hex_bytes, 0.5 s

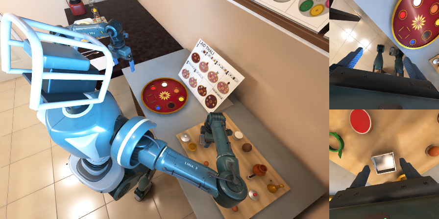R 218 804 355, 0 100 0, -12 0 -99, 81. L -234 571 694, 0 100 0, 85 0 -53, 110. Base. Camera 848, -1 82 57, 100 1 0

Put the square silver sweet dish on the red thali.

7FD802885800800800438800800800800800800000800800800
